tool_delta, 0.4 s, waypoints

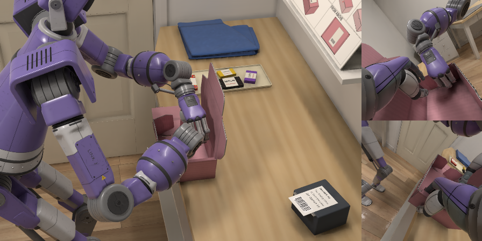R -9 1252 1334, 3 99 -14, -20 14 97, 4, tips 15 37 124, 21 56 125, 5 56 124, -13 56 122. L 42 1168 1406, 14 94 -30, -34 33 88, 26, tips 15 -27 125, 21 -68 126, 4 -67 125, -13 -68 121. Base. Camera 2023, 0 61 79, 100 0 0

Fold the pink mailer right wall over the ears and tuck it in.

R500500501500500500496t501520491i499492497m500493496r500500500 L507465520501500500500t500500500m500500500r500500500 B500500500
